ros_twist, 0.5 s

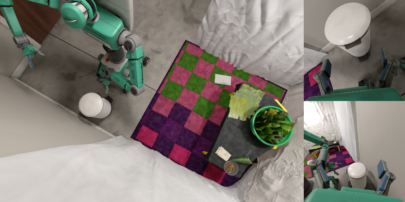R 482 -287 482, 31 95 -9, 89 -32 -32, 116. L 375 84 77, 70 -14 -70, -33 -93 -14, 116. Base. Camera 432 720 1610, -13 -10 -99, -53 85 -1

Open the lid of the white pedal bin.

right_twist: {linear: {x: 0.000, y: 0.000, z: 0.000}, angular: {x: 0.00, y: 0.00, z: 0.00}}
right_gripper: {position: 0.116}
left_twist: {linear: {x: -0.008, y: 0.015, z: -0.023}, angular: {x: -0.23, y: 0.12, z: 0.30}}
left_gripper: {position: 0.116}
cmd_vel: {linear: {x: 0.000, y: 0.000}, angular: {z: 0.000}}
